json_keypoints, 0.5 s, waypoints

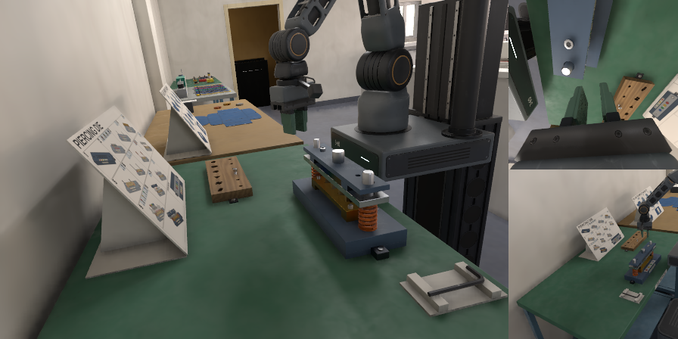R 363 114 180, 0 1 -100, 93 38 0, 23. Base. Camera 592 870 371, -14 -93 -34, -98 19 -11
{"arm": {"points": [363.7, 113.2, 300.2, 343.0, 105.7, 180.2, 383.2, 122.1, 180.1]}, "base": [0.0, 0.0, 0.000]}

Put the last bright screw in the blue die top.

{"arm": {"points": [434.8, 30.0, 271.5, 424.1, 11.2, 151.5, 444.9, 49.3, 151.5]}}
